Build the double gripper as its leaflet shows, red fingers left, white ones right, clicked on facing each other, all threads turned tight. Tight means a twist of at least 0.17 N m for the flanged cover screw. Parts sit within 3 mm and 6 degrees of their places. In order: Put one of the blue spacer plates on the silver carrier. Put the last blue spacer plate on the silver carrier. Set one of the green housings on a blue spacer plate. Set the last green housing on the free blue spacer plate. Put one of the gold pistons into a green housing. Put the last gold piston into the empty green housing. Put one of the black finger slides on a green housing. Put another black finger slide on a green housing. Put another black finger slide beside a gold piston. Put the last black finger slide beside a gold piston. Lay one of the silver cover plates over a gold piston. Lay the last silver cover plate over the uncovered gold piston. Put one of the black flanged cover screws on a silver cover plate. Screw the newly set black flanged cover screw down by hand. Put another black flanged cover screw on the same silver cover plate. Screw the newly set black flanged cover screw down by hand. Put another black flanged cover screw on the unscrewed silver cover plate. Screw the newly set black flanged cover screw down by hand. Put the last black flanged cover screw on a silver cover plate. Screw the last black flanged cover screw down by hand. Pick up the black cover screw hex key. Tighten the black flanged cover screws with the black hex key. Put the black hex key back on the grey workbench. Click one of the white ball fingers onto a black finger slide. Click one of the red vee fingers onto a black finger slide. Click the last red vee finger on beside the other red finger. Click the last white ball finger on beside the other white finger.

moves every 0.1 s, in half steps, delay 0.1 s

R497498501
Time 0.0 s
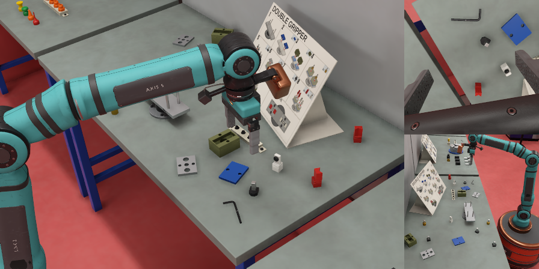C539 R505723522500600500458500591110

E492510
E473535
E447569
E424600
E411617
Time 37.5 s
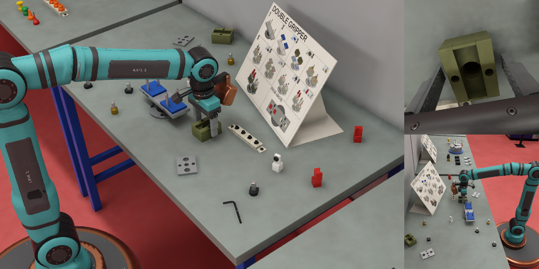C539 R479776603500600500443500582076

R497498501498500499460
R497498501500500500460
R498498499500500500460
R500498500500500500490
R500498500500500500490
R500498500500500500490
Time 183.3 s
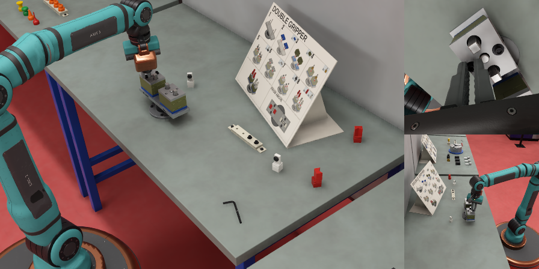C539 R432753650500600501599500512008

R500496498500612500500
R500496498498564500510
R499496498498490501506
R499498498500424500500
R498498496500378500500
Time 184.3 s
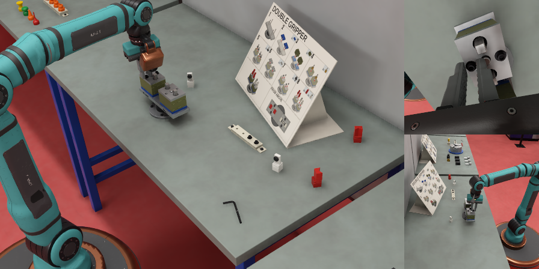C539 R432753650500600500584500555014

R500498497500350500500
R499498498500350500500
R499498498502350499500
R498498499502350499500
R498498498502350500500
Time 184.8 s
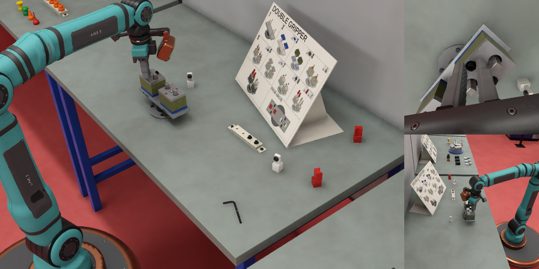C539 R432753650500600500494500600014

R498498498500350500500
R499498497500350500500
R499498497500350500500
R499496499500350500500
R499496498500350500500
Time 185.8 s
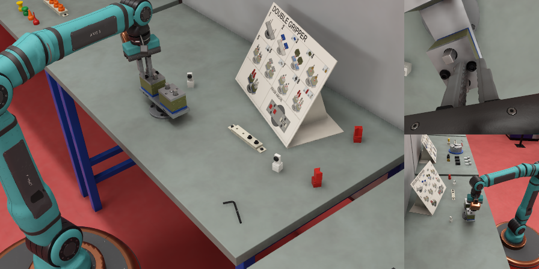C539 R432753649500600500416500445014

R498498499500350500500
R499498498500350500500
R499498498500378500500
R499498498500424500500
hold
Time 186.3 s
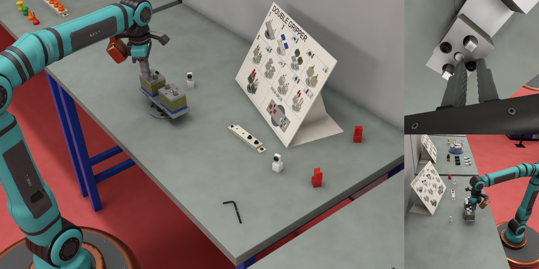C539 R432753649500600500499500400014

hold
R498498498500498500500
hold
hold
R500498498500546500486
R500498500500594500500
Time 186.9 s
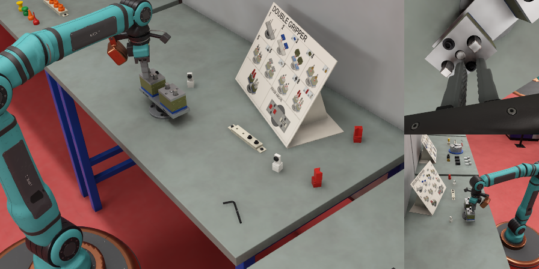C539 R432753649500600500507500400014

R500498498500634500500
R500498498500648500500
R499498498500650500500
R499498498500650500500
R499498499500650500500
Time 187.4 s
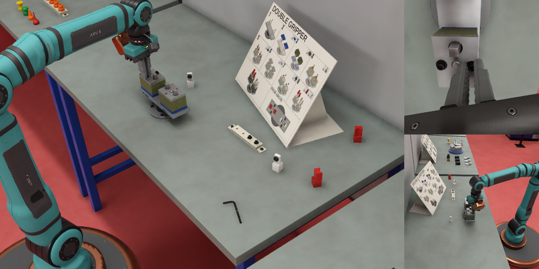C539 R432753649500600500426500432008

R500498497501650498500
R499498497501650498500
R500498498502650498500
R500498498500650500500
R500498498500650500500
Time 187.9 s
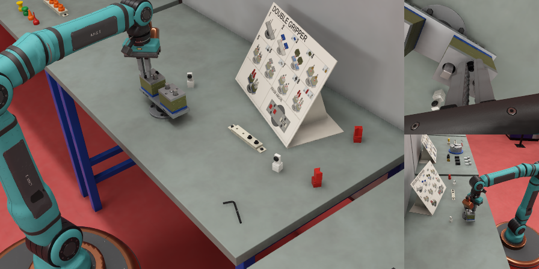C539 R432753649500600500405500530008

R499498498500650500500
R499498498499650498500
R500498497500650497500
R499498497498650499500
R499498497500650500500
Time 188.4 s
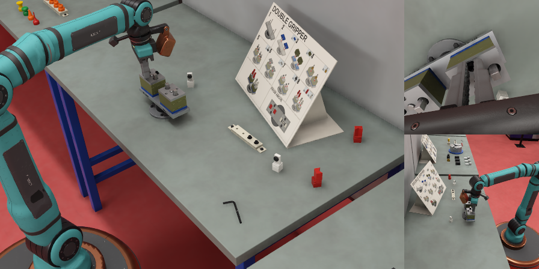C539 R432753649500600500478500598008

R500498498500650500500
R500498498500650500500
R499496498500650500500
R499496498500650500500
R499496498500650500500
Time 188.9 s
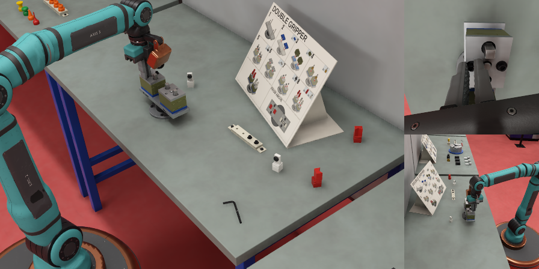C539 R432754649500600501573500568008

R500496497499650502500
R499496497499650502500
R500496498500648502500
R500496498500614500500
R500496498500564500510
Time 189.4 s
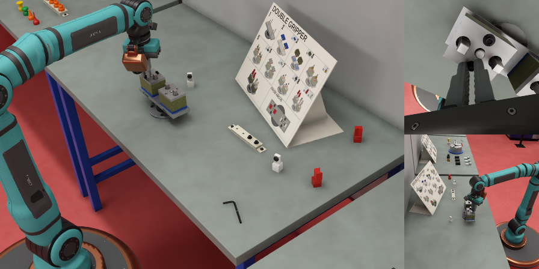C539 R432754649500600500596500471008

R499496498500490500506
R499498498500424500500
R499498498500378500500
R499498498500356500500
R498498498500350500500
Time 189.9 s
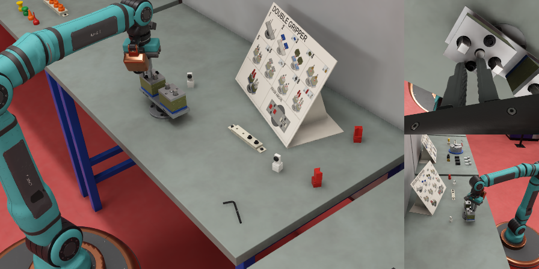C539 R432753649500600500600500495014

R498498498500350500500
R498498499500350500500
R498498499501350498500
R498498499501350498500
R497498497502350499500
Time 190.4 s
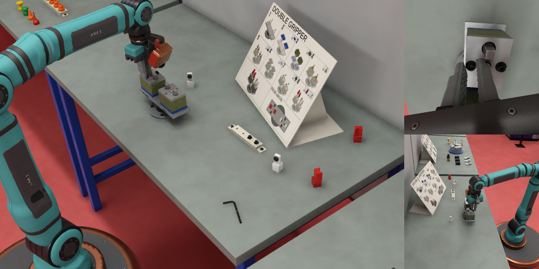C539 R432753650500600500554500584014

R498498496500350500500
R499498498500350500500
R500498498500350500500
R500498498500350500500
R499498497500350500500
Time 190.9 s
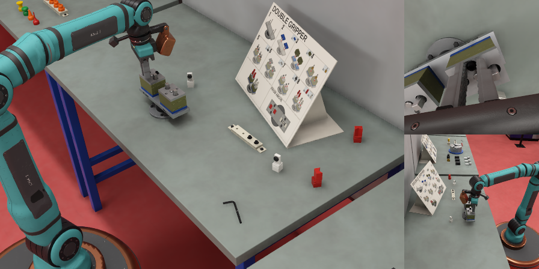C539 R432753649500600500454500589014

R498498499500350500500
R499498499500350500500
R499496498500350500500
R499496498500350500500
R498498498500350500500
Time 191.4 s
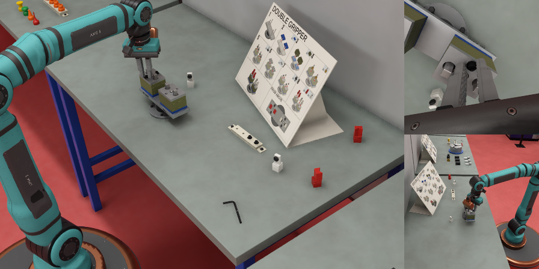C539 R432753649500600500400500505014

R498498498500350500500
R499498498499350502500
R499498497499350502500
R500498500499350502500
R500498500500350500500
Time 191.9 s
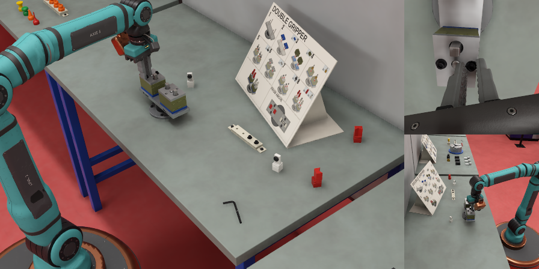C539 R432753649500600500446500416014

R499498498500378500500
R499498498500424500500
R498498498500466500500
hold
hold
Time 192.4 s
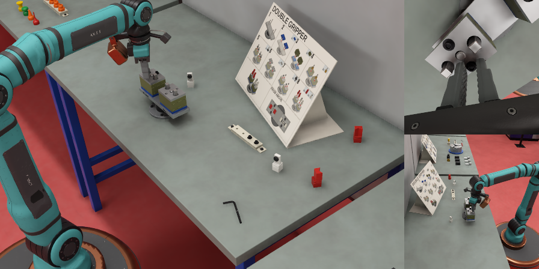C539 R432753649500600500508500400014

hold
R498498498500548500486
R500498498500594500500
R500498498500634500500
R500498498500646500500
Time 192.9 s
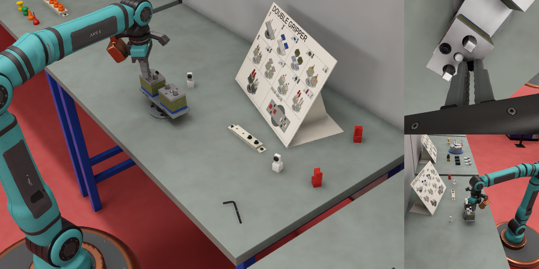C539 R432753649500600500480500402008

R499498498502650499500
R499498498502650499500
R499498498502650499500
R498498499500650500500
R499498497500650500500
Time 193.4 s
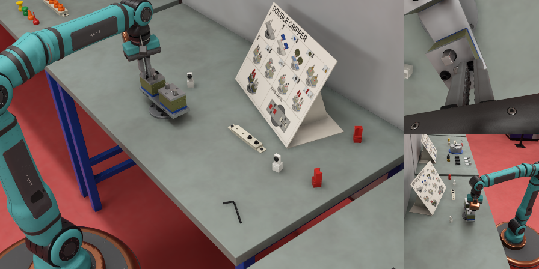C539 R432753649500600500405500468008

R500498498500650500500
R500498498500650498500
R500498498500650498500
R499498498499650498500
R499498498500650500500
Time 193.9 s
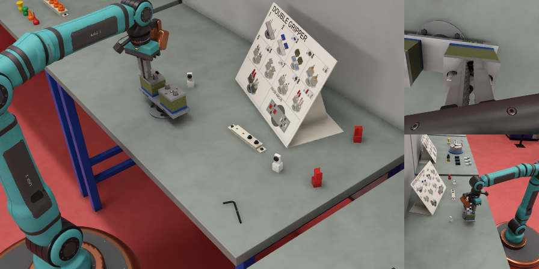C539 R432753649500600500425500566008

R500498497501650499500
R499498497500650500500
R501498498500650500500
R500498498500650500500
R500498498498650500500
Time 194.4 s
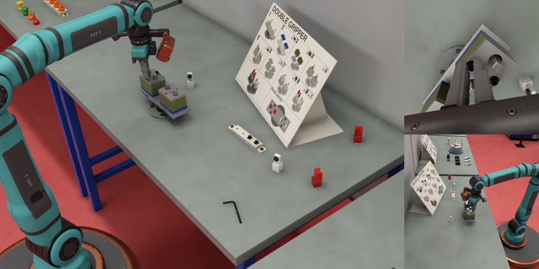C539 R432754649500600501519499598008

R499498498498650501500
R499498498498650501500
R499496498500650500500
R500496497500650500500
R499496497500650500500
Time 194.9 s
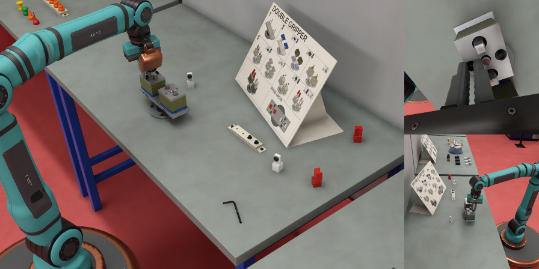C539 R432754649500600500595500532008

R500496498500648500500
R500496498500614500500
R500496498500568500510
R499496498500528500507
hold
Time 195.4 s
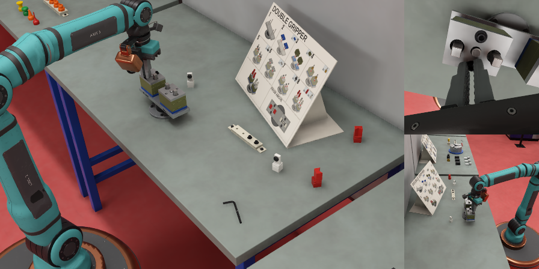C539 R432753649500600500589500454017

hold
R499498498500496500500
R499498498500462500500
R499498498500420500500
R499498498500382500500
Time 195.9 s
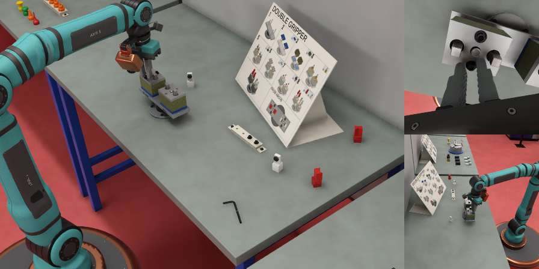C539 R432753649500600500592500461015

R499498498500364500500
R498498498500360500500
R498498498500358500500
R499498498500358500500
R499498497501358498500
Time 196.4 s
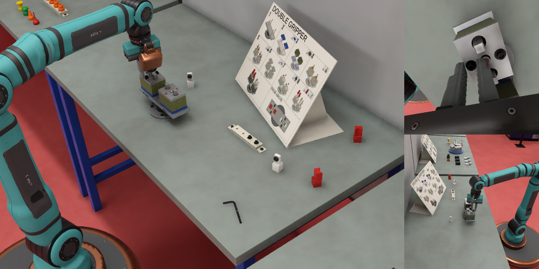C539 R432753649500600500586500550015

R498498499501358498500
R499498499501358499500
R499498498500356500500
R499498498500356500500
R498498498500358500500
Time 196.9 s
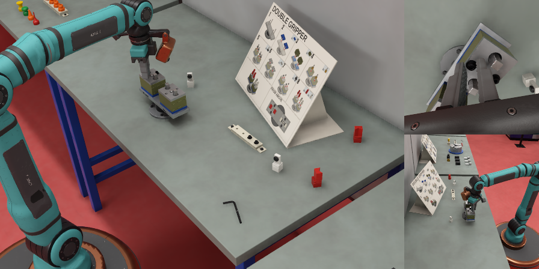C539 R432753649500600500505500600015

R498498498500358500500
R499498498500358500500
R499498497500360500500
R498498499501392498500
R499496499501436499500
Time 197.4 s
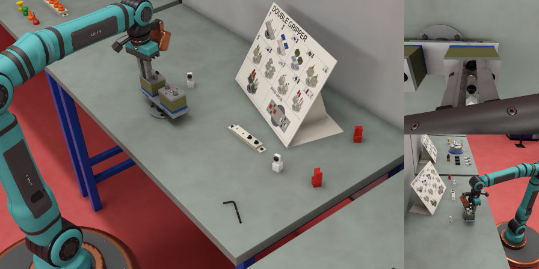C539 R432753649500600499419500559015

hold
hold
hold
hold
R499498498500500500485
hold
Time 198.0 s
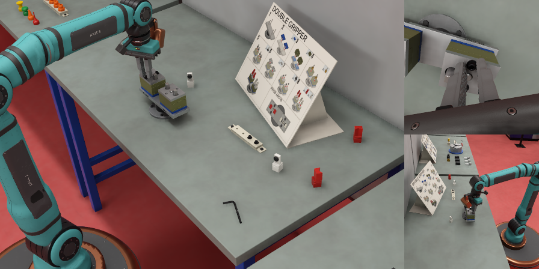C539 R432753649501600500410500543015

hold
hold
R499498498500518500500
R499498498500558500500
R499500498500600500500
R499500498500628500500
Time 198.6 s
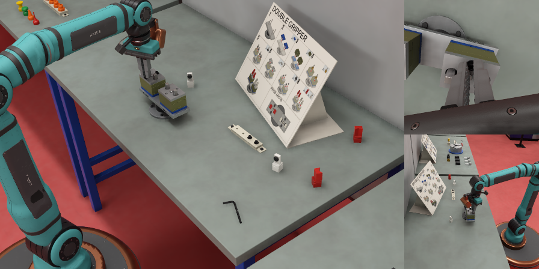C539 R432753649500600500414500551008

R499498498500638500500
R500498497500640500500
R499498497500642500500
R499498497500642500500
R500498498500644500500
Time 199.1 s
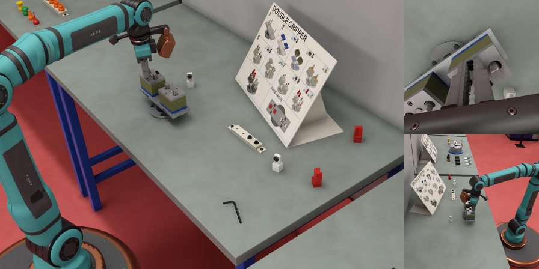C539 R432753649500600500489500599008

R500498498500642500500
R499498498500642500500
R499498498500642500500
R499498498500644500500
R500498497500644500500
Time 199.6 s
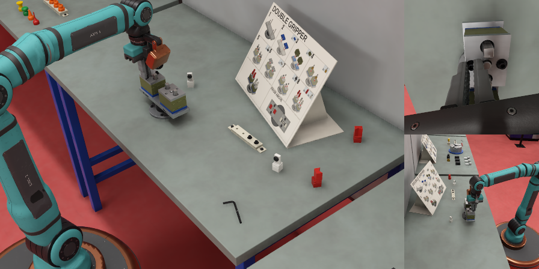C539 R432753649500600500577500563008

R499498497500642500500
R499498498500642500500
R500498498500626500500
R500498498500586500500
hold
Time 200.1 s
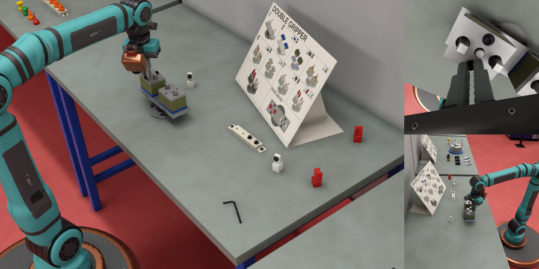C539 R432753649501600500596500471008

hold
hold
hold
R499498498500500500510
R499498498500500500507
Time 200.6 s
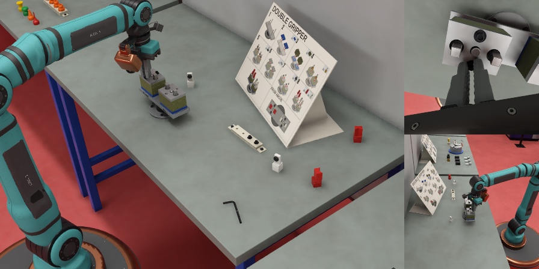C539 R432753649500600500588500453008

hold
hold
R499496498
R499482498
R501464497
R520454483500488500500
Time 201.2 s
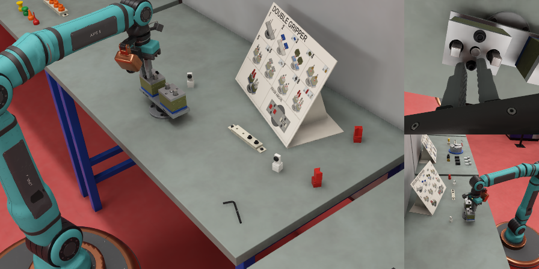C539 R432753649500600500588500453015

R547456461500472500511
R579468439500444500500
R599480423500416500500
R611490415500396500500
R616496410500388498500
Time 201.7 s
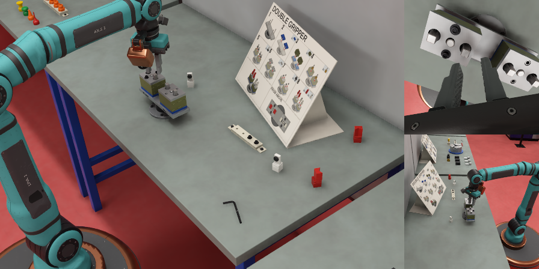C539 R442746642500600500597500476026

R618502409500386498500
R617506408498384498500
R617510410499384498500
R617514409499384497500
R617520410499384497500
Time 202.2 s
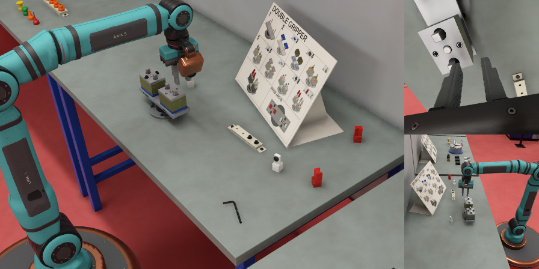C539 R465746625499600500585501552026

R618524409500382497500
R619530408500380497500
R620536408499380498500
R619542409499378498500
R619550411500378498500
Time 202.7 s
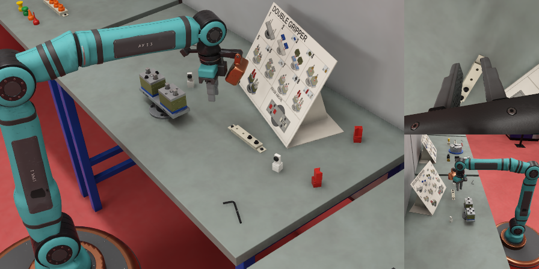C539 R489752607499600501520499598026

R613562414500378498500
R593566428498402498500
R564566449499434497500
R534548472499466497500
hold
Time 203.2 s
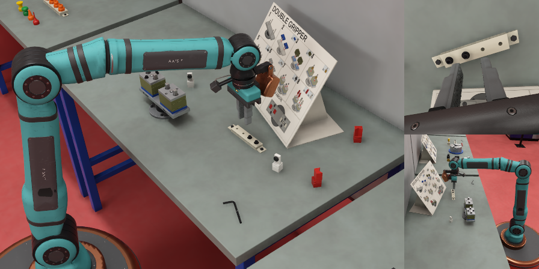C539 R510763591499600500448499585026

R503508495
hold
hold
hold
hold
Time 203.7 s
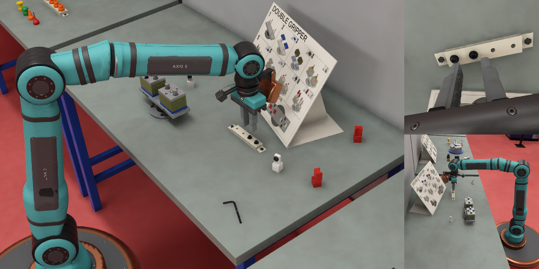C539 R512767589500600500443500582026

hold
R496496502
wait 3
R498518503
R499538504
R499548504
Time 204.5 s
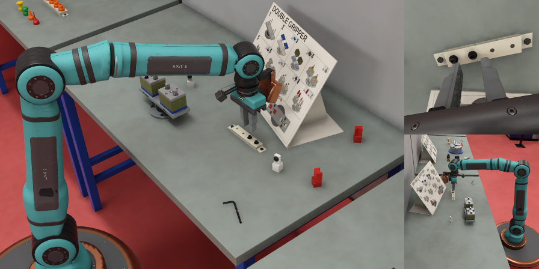C539 R512768590500600500443500582026

R498544503
R499532502
R497524501
hold
hold
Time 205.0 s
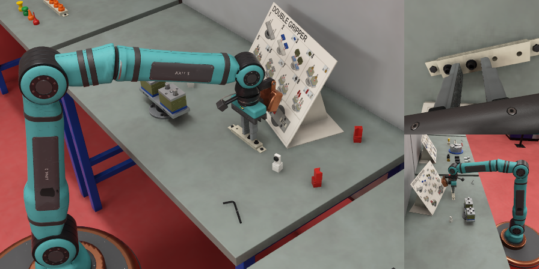C539 R512776590500600500443500582026

hold
R497498501500500500474
hold
hold
hold
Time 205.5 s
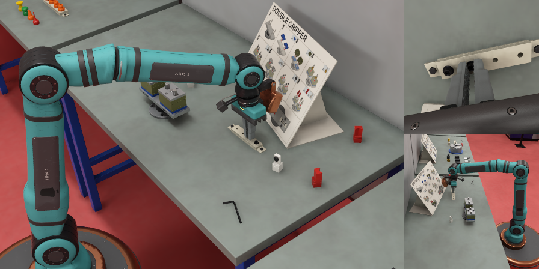C539 R512777590500600500443500582008

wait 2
R497490501
R497482501
R497472501
R497466501500498500500
R492452504500482500500
R483436510500462500500
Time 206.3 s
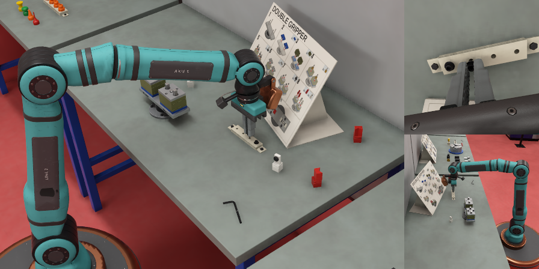C539 R512773590500600500443500582008

R468424521500430500500
R453420532500404500500
R441428543500386500500
R432436549500380500500
R426444553500378500500
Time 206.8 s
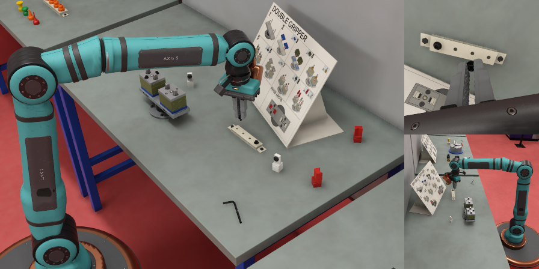C539 R505759595500600500408500539008

R423450555500376500500
R421456556500376502500
R418462556500376502500
R417468558500376502500
R415472559500376500500
